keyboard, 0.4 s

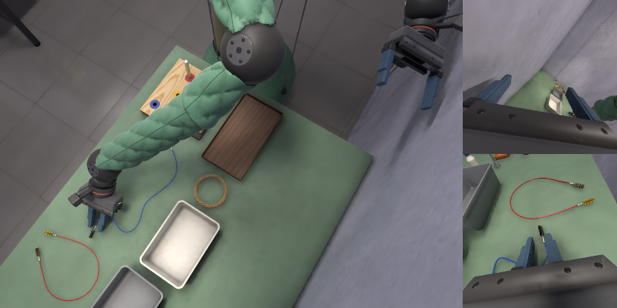R -394 978 84, -29 67 -68, -92 0 39, 24. L 352 621 321, -32 9 -94, -89 -37 27, 110. Camera 997, -1 96 29, 100 1 0

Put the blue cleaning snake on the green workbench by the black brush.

R> d1 r9 w2 z8
